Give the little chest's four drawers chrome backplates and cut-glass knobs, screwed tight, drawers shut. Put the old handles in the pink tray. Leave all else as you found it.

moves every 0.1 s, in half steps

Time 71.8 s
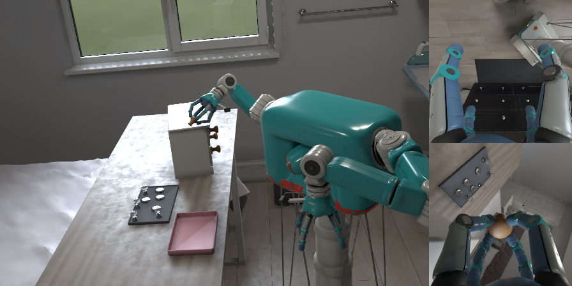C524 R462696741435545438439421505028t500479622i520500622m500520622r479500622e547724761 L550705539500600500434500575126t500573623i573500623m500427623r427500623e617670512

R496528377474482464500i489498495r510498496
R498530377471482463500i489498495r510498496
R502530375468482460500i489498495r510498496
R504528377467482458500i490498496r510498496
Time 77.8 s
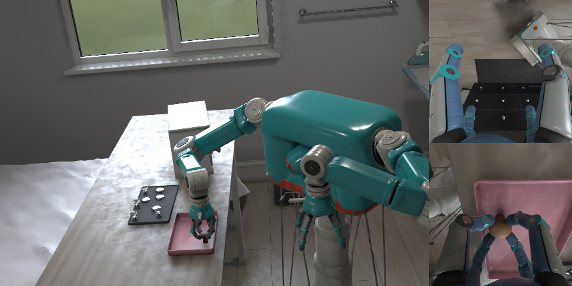C524 R467758629500600500435500576028t500479622i520500622m500520622r479500622e459710703 L550705539500600500434500575126t500573623i573500623m500427623r427500623e617670512

R503508501i489497495r510497496
R503506501i490497495r510497496
R503506501i490497495r510497496
R503496503i490497496m499487495r510497496
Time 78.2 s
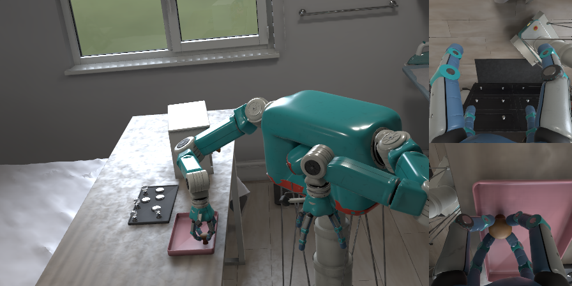C524 R467759629500600500435500576027t500480622i520500621m500520622r479500622e459711703 L550705540500600500434500575126t500573623i573500623m500427623r427500623e617670512

R503496503i490497496r510497496 L503498501
Ri490497496m499487494r510497496
Ri489497496m499487494r510497496
Ri489497496m499487494r510497496
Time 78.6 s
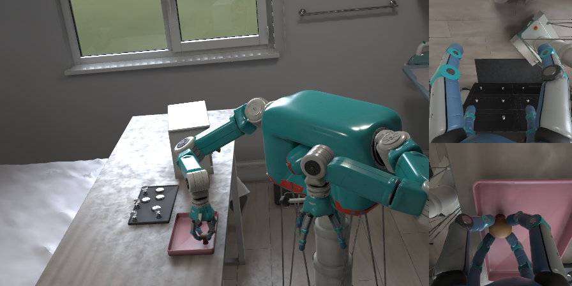C524 R467759630500600500435500576028t500479622i520500622m500520622r479500622e459711703 L550705539500600500434500575126t500573623i573500623m500427623r427500623e617670512

Ri490497496m499487494r510497496
Rt500506498i494498498m500492497r506498498
Rt500501500i499500500m500499500r501500500
Rt500499500i501500500m500501500r499500500
